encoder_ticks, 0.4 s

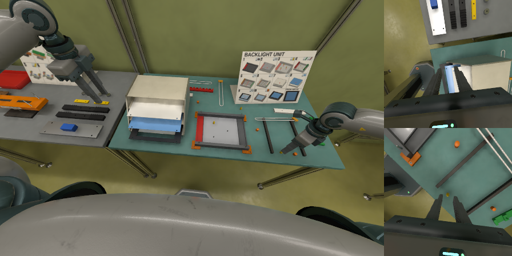R joints 98 77 -122 125 -103 69 10, 421 -434 54, -1 0 -100, 64 -77 0, 34. L joints 76 71 -58 119 95 -108 -41, 477 418 267, 0 0 -100, 100 0 0, 40. Torso joints 776. Base. Head 6 57. Camera 124 7 638, 54 5 -84, 10 -100 0
3161,2923,658,3469,875,2838,2165,34,2909,2852,1392,3408,3129,815,1576,40,776,0,0,2048,2113,2699

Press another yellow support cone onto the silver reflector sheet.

3123,2908,649,3455,841,2798,2181,34,2909,2852,1392,3407,3129,815,1576,40,776,0,0,2048,2111,2698
